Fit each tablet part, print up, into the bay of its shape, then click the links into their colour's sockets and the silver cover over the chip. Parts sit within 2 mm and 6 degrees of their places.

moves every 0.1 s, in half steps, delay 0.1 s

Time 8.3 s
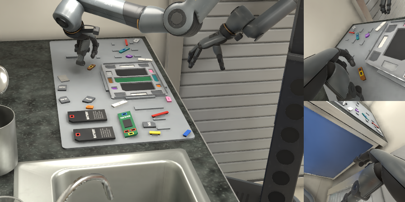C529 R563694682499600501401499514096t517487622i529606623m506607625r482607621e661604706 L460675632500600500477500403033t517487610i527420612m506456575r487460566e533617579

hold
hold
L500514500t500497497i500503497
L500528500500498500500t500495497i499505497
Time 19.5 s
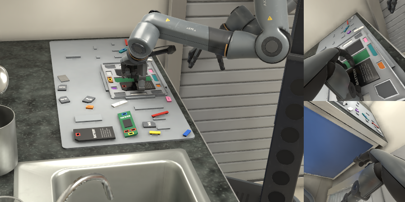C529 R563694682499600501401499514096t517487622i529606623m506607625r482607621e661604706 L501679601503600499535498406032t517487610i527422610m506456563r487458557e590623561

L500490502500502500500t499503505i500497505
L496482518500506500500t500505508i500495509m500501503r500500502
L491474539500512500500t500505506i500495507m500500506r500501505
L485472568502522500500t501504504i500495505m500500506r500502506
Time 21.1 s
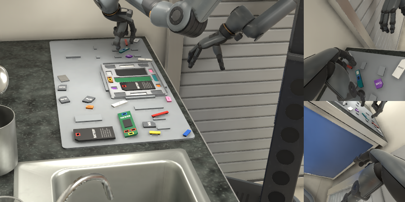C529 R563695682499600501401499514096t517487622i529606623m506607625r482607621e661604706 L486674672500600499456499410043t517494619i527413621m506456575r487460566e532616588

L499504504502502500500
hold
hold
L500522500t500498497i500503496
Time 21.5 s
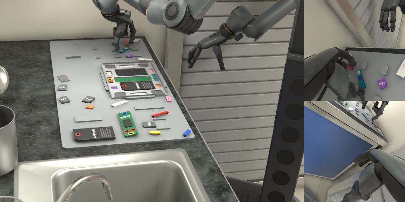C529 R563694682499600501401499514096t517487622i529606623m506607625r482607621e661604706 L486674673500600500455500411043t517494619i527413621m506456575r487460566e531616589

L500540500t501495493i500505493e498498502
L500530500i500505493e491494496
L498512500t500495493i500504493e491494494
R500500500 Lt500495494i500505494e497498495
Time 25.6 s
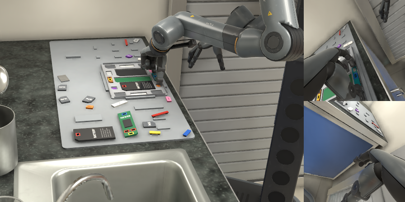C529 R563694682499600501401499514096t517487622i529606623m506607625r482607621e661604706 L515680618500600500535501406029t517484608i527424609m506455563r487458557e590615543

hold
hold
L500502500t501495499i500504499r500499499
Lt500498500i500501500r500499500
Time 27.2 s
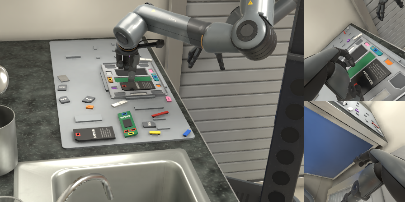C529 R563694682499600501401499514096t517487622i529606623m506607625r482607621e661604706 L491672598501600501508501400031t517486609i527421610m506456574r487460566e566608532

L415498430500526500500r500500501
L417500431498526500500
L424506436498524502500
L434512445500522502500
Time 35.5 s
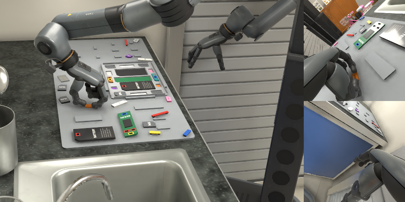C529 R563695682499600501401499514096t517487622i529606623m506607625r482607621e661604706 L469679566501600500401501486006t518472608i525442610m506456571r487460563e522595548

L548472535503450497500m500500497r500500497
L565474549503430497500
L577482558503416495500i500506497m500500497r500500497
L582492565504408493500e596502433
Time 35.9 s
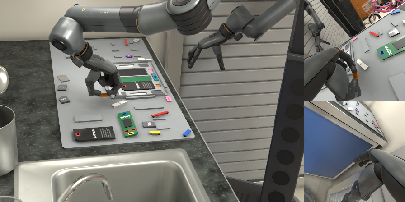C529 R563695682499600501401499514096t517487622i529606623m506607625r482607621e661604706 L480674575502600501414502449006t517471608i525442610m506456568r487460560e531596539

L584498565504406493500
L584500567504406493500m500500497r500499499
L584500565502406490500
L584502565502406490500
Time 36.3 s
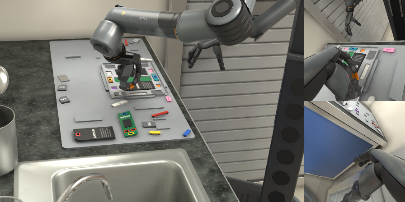C529 R563695682499600501401499514096t517487622i529606623m506607625r482607621e661604706 L501673591506600504477505403006t517471608i525442610m506456564r487459558e559596524

L579508562502414492500m500499499r500499499e619506489
L570514556502424492500e614520511
L552518542501444494500
L533518528501464496500
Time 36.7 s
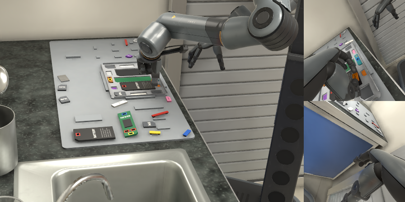C529 R563694682499600501401499514096t517487622i529606623m506607625r482607621e661604706 L516676603509599508532505405006t517471608i525442610m506455563r487458557e582599524

L515514514500482498500
hold
hold
hold
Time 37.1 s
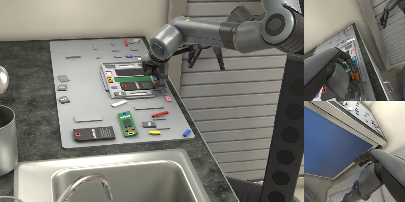C529 R563694682499600501401499514096t517487622i529606623m506607625r482607621e661604706 L518678604509599509539505408006t517471608i525442610m506455563r487458557e586601527

L500506502500500498500
L499512504499502496500
L497512503
L498506502
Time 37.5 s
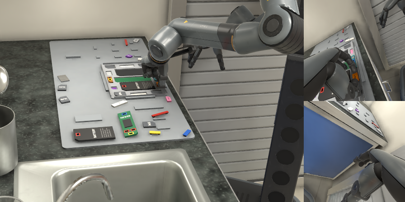C529 R563694682499600501401499514096t517487622i529606623m506607625r482607621e661604706 L517679605511599508538503408006t517471608i525442610m506455563r487458557e585602527

L498504498
L499504496
L498502498490500506500
L500504500483500511500
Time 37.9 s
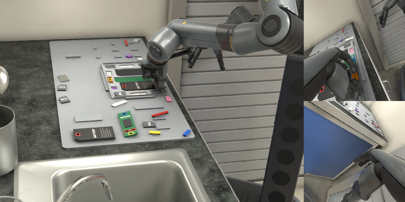C529 R563694682499600501401499514096t517487622i529606623m506607625r482607621e661604706 L517680604509599506538502408006t517471608i525441610m506455563r487458557e585602528

L500502500488500508500
L500502500
hold
hold
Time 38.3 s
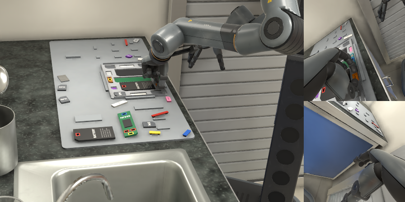C529 R563694682499600501401499514096t517487622i529606623m506607625r482607621e661604706 L517680604506600500538498408006t517471608i525442610m506455563r487458557e587603529

Lt501498499i500503498r500499500
L502504500t500501500i500501500r500499500
Li500499500r500501500
L502502500t500502500i500498500r500501500
L500498500t500503500i500497500
L499490504500498500500t500504500i500496500
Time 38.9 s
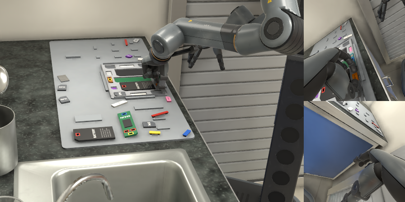C529 R563695682499600501401499514096t517487622i529606623m506607625r482607621e661604706 L517680604506600500538498408009t517473608i525440609m506455563r487459557e587603529

L492480519500492500500t500507500i501490500m500501504r500501504
L482474537498486502500t501503500m500500506r500501505
L469472565498476502500t501500500m500499507r500501507
L460474588500468502500t500498500i500498500m500500506r500500506
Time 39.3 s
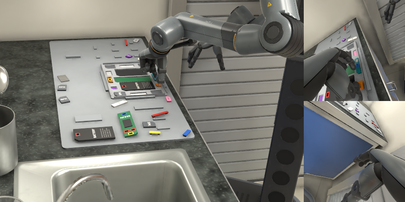C529 R563694682499600501401499514096t517487622i529606623m506607625r482607621e661604706 L513675613505600500548497412018t517478608i526431609m506455569r487460562e588610536

L451478602499462504500m500501505
L447486611497458505500m500501504
L446492615497456503500r500500501
L447498613499458504500e461540614
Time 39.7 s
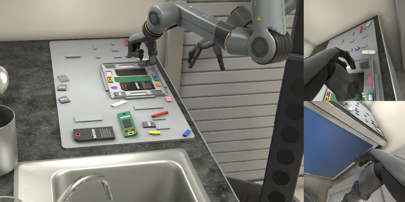C529 R563694682499600501401499514096t517487622i529606623m506607625r482607621e661604706 L504672633503600500570498428017t517477608i526430609m506456574r487459566e586622554

L452504606499460504500r500500501e436524578
L457512593499466504500i500501500e425512553
L467518567499474504500e437506535
L479520540499484504500e455502519
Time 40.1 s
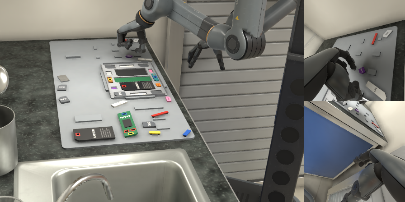C529 R563695682499600501401499514096t517487622i529606623m506607625r482607621e661604706 L493674656501600499588498452017t517477608i526431609m506456575r487460567e570628576

L492514519502492502500e478500506
hold
hold
hold
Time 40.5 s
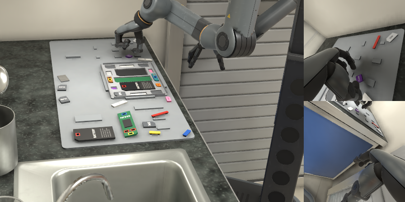C529 R563694682499600501401499514096t517487622i529606623m506607625r482607621e661604706 L491676658500600500590499455016t517477608i526431609m506456575r487460567e568628577

L500502500
hold
L500508500t500495500i499505500e491498494
L500522500e479496485
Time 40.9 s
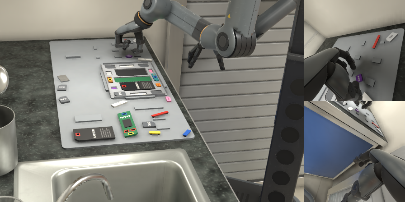C529 R563694682499600501401499514096t517487622i529606623m506607625r482607621e661604706 L492676658500600500589500455015t517476608i526432609m506456575r487460567e567628576

L500528500i499506500e479496485
L500520500i499506500
L500508500500502500500t500498500i499506500
L500502500i499506500
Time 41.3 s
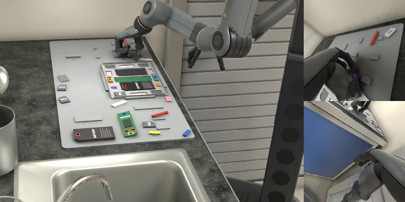C529 R563694682499600501401499514096t517487622i529606623m506607625r482607621e661604706 L491681658500600499589500455007t517471608i525440610m506456575r487460567e564627574

Lt500497499i499506499
Lt500501499i500501499
Lt501498499i500503498m500500499r500500499
Lt501496498i500504497m500500497r500500497
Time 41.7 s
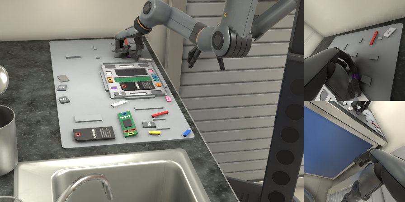C529 R563694682499600501401499514096t517487622i529606623m506607625r482607621e661604706 L491681658500600499589499455005t517471608i525443609m506456575r487460567e564627574

L500498500
L500494500t501495498i500505497m500500497r500500497
L500486492500502500500m500500497r500500497e507500495
L497478477500506500500m500500497r500500497e512500482
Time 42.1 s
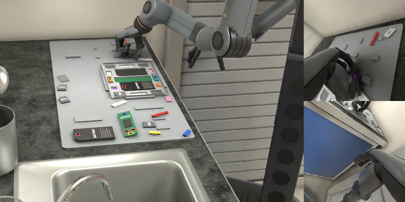C529 R563695682499600501401499514096t517487622i529606623m506607625r482607621e661604706 L491679658500600499589499454005t517471608i525443609m506456571r487459563e565627574

L494472454502514502500m500500497r500500497e506494454
L490472426502524502500
L486480407502530502500m500500497r500499497
L485490399503532503500
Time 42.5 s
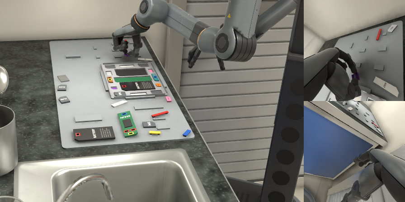C529 R563695682499600501401499514096t517487622i529606623m506607625r482607621e661604706 L489674643498600500580501440005t517471608i525443609m506456567r487459560e565624558

L484496394503534503500
L485498392502536502500m500500497r500499498
L484500394502536502500
L484500394502534502500
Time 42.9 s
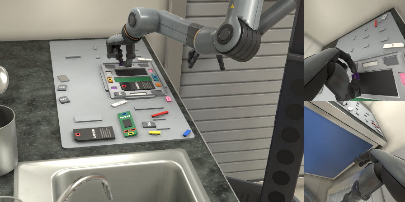C529 R563694682499600501401499514096t517487622i529606623m506607625r482607621e661604706 L486673620496600503561505421005t517471608i525443609m506456564r487458557e560608534

L483504398502532502500
L486510407502530502500
L486516423502524502500
L489520446500516500500
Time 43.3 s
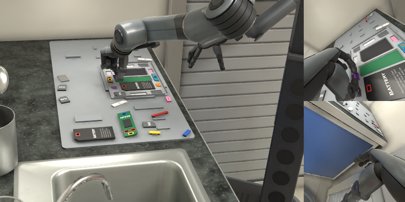C529 R563694682499600501401499514096t517487622i529606623m506607625r482607621e661604706 L483675600495600505542507410005t517471608i525443609m506456563r486458556e550586521

L494516470500508500500
L499508487
hold
hold
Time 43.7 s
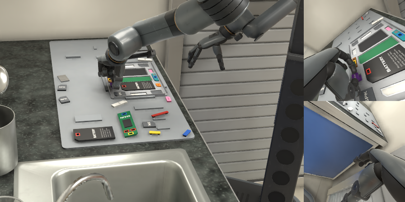C529 R563694682499600501401499514096t517487622i529606623m506607625r482607621e661604706 L482677596494600506539507408005t517471608i525443609m506456563r486458556e547582520

hold
L499508504497502495500
L499512506496504491500
L499510506
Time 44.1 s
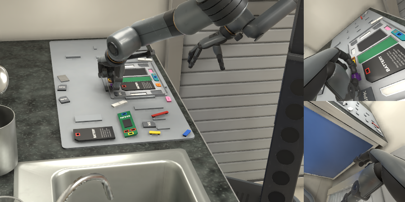C529 R563694682499600501401499514096t517487622i529606623m506607625r482607621e661604706 L482679596497600504538505408005t517471608i525443609m506456563r486458556e547583521

L500508500
L505504497
L507502495
L502502498494500490500
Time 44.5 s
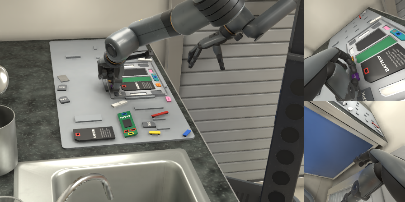C529 R563694682499600501401499514096t517487622i529606623m506607625r482607621e661604706 L483680596499600504538504407005t517471608i525443609m506456563r486458556e545584522

L498502502489500483500
L498502502492500488500
hold
hold
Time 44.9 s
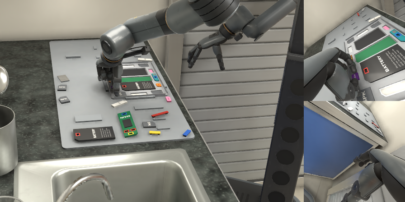C529 R563695682499600501401499514096t517487622i529606623m506607625r482607621e661604706 L483680596507600499538496407005t517471608i525443609m506456563r486458556e543584523

L500500500t500497499i500504499m500499500
L498502502t500499500i500501500
Lt500501500i500499500m500501500
L500500502t500502500i500498500m500501500
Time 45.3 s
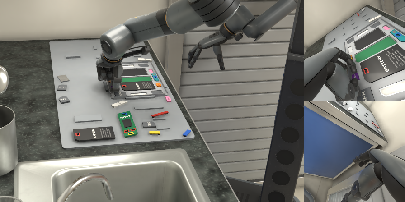C529 R563694682499600501401499514096t517487622i529606623m506607625r482607621e661604706 L483680596507600499538496407005t517471608i525443609m506455563r486458556e543584523

L500496500t500502500i500497500
L502488502500502500500t500503500i500497500
L505480513502514500500t500505500i501492500m500500504r500501503
L512474531502530500500t500510500i501487500m500500506r500502506
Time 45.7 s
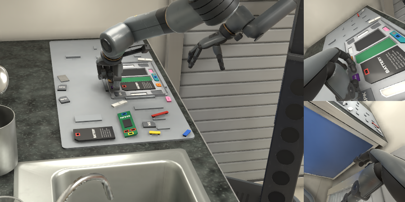C529 R563694682499600501401499514096t517487622i529606623m506607625r482607621e661604706 L483678598506600499534497406011t517475608i525438609m506456564r487458557e542583523

L523474556502552500500t501512502i502483500m500500506r500502508
L530474576503570503500t500516510i501482507m500500506
L536472590505584503500t500513512i501489509m500500505r500500504
L538474596504592501500t500506506m500500504
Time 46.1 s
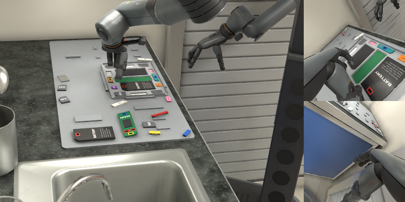C529 R563694682499600501401499514096t517487622i529606623m506607625r482607621e661604706 L489672613504600499485500401038t517492617i527417616m506457572r487460565e533586530

L540482599504594501500t500502502i500497504r500500502
L541492601503594503500
L543498602502594502500
L542500599502592502500
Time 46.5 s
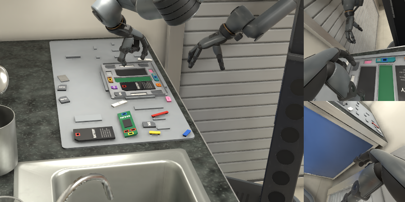C529 R563694682499600501401499514096t517487622i529606623m506607625r482607621e661604706 L498670634502600500423502436041t517493619i527414619m506457574r487460567e519594550

L538508590502584502500
L534516577500574502500m500500501
L526520557500556502500
L517518536500536502500
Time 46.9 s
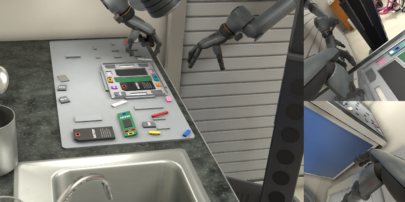C529 R563695682499600501401499514096t517487622i529606623m506607625r482607621e661604706 L506673651501600500401501486041t517493619i527414619m506457575r487460567e512598575

L507510516502516502500
hold
L500500500
hold
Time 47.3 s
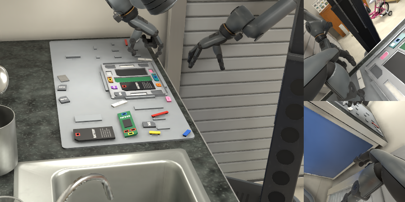C529 R563694682499600501401499514096t517487622i529606623m506607625r482607621e661604706 L506674653500600501400500494041t517493619i527414619m506457575r487460567e512598578

L500504500t500498496i500503496
L500520500t500495493i500505493
L500536500i500505493
L500530498t500495493i500504493
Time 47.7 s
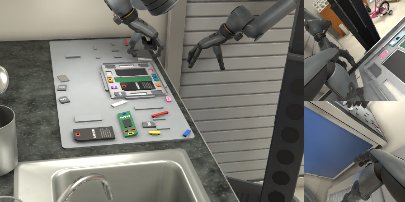C529 R563694682499600501401499514096t517487622i529606623m506607625r482607621e661604706 L506679653500600501400500493035t517489613i527419613m506457575r487460567e513600580

L500514500500500500500t500495495i500505496
L500504500t500495497i500505498
Lt500495498i500504499
Lt500495500i499505500
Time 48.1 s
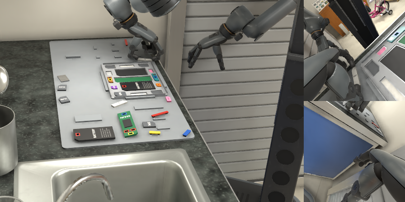C529 R563694682499600501401499514096t517487622i529606623m506607625r482607621e661604706 L506680653500600501400500493027t517484608i527424609m506457575r487460567e513600581

Lt500498499i500502499m500500499
Lt501496499i500504499m500500497r500500497
hold
L500496500t501495499i500505499m500500497r500500497
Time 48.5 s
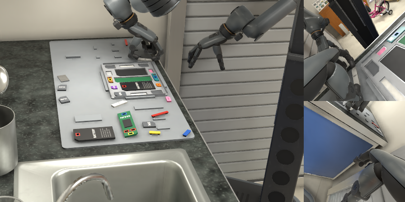C529 R563695682499600501401499514096t517487622i529606623m506607625r482607621e661604706 L506680653500600501400500493026t517484608i527425609m506457573r487460565e513600580

L500490498500498500500m500500497r500500497
L500482492500486500500
L500476482500472500500t501495499i500506498m500500497r500500497e499490451
L499472467500452500500
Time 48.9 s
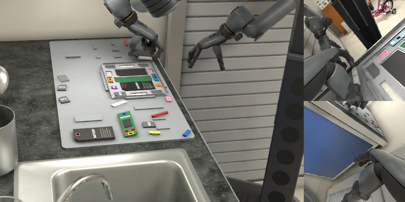C529 R563695682499600501401499514096t517487622i529606623m506607625r482607621e661604706 L506677651500600500402500483026t517483608i527425609m506457570r487460562e513599575

L497472456502434500500m500500497r500500497
L497484446502422500500
L496496442502416500500m500500497r500499498
L496500442504414501500
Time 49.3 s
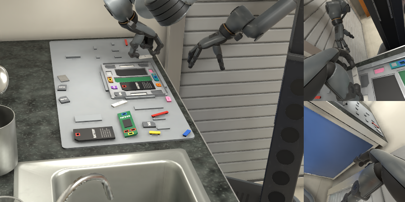C529 R563694682499600501401499514096t517487622i529606623m506607625r482607621e661604706 L506673640499600500426499432026t517483608i527425609m506456566r487460559e521597551

L496500442504414501500
L496500442504414499500m500499498r500499499
L496500442504412501500
L497502440502412500500
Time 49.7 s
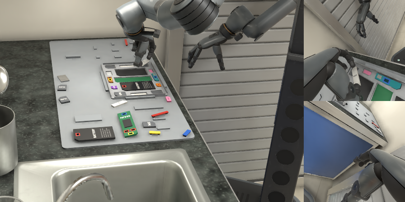C529 R563695682499600501401499514096t517487622i529606623m506607625r482607621e661604706 L504673628498600501484501401027t517483608i527425609m506456564r487458557e538593531

L498502442504414501500r500499499
L498502444504414501500e642538476
L498502442502414500500e663556505
L497502438502412500500
